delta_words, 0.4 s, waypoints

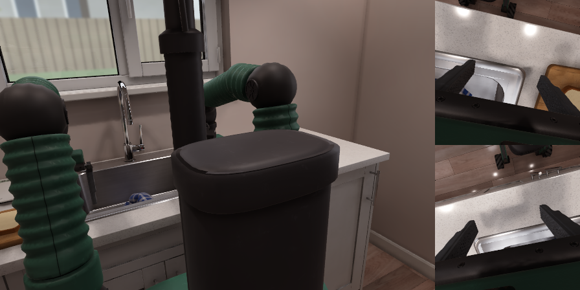R -47 373 802, 0 100 -1, -91 0 -42, 110. L -421 361 671, 0 100 0, -91 0 -42, 110. Base. Camera 1339, -2 30 95, 100 5 0

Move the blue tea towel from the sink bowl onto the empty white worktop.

R right 1 up 1 near 3 tipaway 0 L right 1 up 1 near 3 tipaway 0 B527495510
